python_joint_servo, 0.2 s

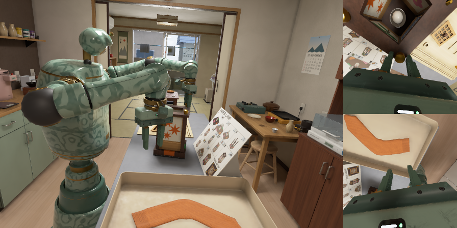R joints 117 75 -95 105 -127 129 43, 419 -418 1120, 0 0 -100, -86 -51 0, 40. L joints 118 15 -111 60 -99 107 -155, 588 131 1121, 0 0 -100, -31 95 0, 34. Torso joints 345. Base. Camera 444 -992 1405, 5 95 -30, 100 -2 7
right.servo_j([2.042, 1.311, -1.658, 1.830, -2.223, 2.253, 0.756])
right.gripper.move(0.040)
left.servo_j([2.057, 0.267, -1.934, 1.049, -1.728, 1.866, -2.710])
left.gripper.move(0.034)
torso.move(0.345)
base.move(0.000, 0.000, 0.000)

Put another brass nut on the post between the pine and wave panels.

left.servo_j([2.056, 0.269, -1.934, 1.051, -1.729, 1.866, -2.692])
left.gripper.move(0.039)
